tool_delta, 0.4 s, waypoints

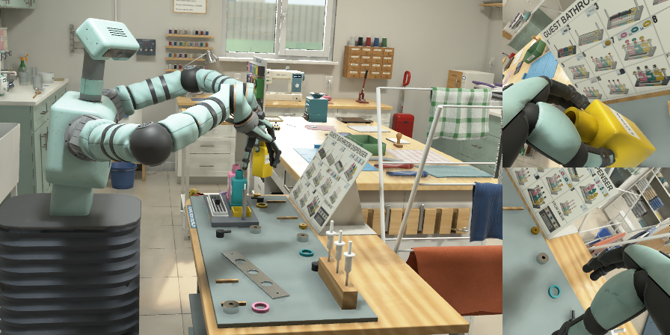R 38 358 1499, 0 100 0, 87 0 49, 74, tips 12 -4 105, 20 83 105, 5 82 105. L 58 383 1841, 0 100 1, -66 1 -75, 45, tips 13 -10 105, 20 -68 105, 5 -68 105. Base. Camera 631, 1 24 97, 100 -5 0

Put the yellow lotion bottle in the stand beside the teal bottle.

R501500500500500500499t500500500i500499500m500500500 L497510500500500535485t501480497i499510499m500510498
